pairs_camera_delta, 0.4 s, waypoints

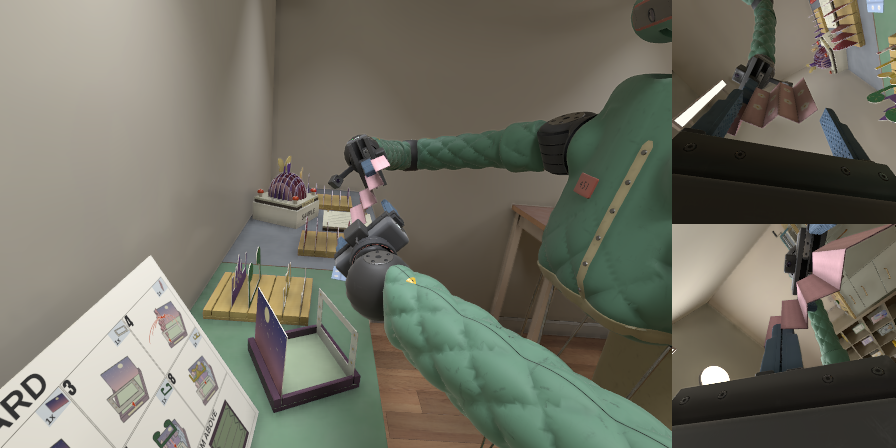R 68 -95 733, 2 37 -93, 41 84 35, 0. L 51 2 682, -2 -37 93, -73 64 23, 94. Camera 519, 8 -94 -33

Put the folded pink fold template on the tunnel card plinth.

L: position x=+7 y=-8 z=-2 rotation rx=+0.5 ry=+4.7 rz=-10.6
